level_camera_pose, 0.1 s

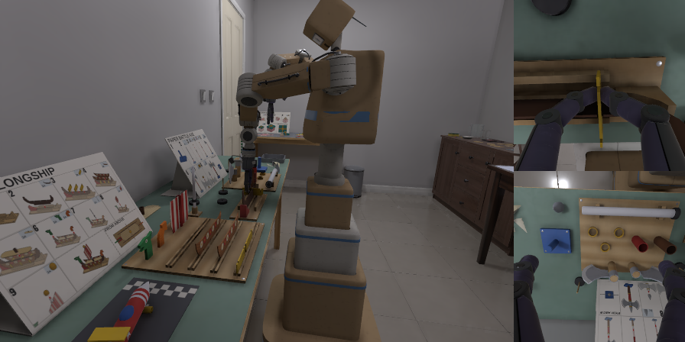R 75 109 1529, 0 100 0, -18 0 -98, 126, tips 0 -74 146, 0 74 147. L -33 377 1147, -1 100 -1, 16 1 99, 0, tips 0 7 145, 0 -6 146. Base. Camera 423, 0 25 97, 100 -2 0
R519527632500600500482500402126t500500500i500500500 L492594537499600499516501599000t500500500i500500500 B500500500

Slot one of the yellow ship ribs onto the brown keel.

L492595537t500499500i500501500
